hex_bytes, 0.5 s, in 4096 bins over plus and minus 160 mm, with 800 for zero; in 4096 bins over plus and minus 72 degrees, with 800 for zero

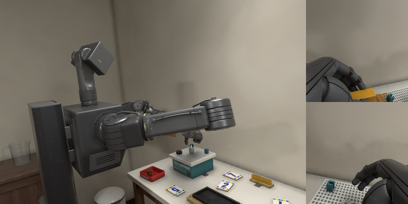R 158 363 1080, -17 82 55, 91 -8 40, 42, tips 13 12 104, 20 67 105, 5 67 105, -8 34 51, -18 33 46. L 54 297 1259, 41 67 -62, -84 0 -55, 11, tips 13 -27 104, 21 -51 105, 5 -51 105, -9 -36 47, -18 -35 43. Base. Camera 1321, -1 13 99, 99 10 0

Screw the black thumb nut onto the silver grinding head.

9126F286E8B87026217738008008008008008008008008008028038387FF7FF81F800800800800800800FFF800800800800800800800800800800800800800800800800800800
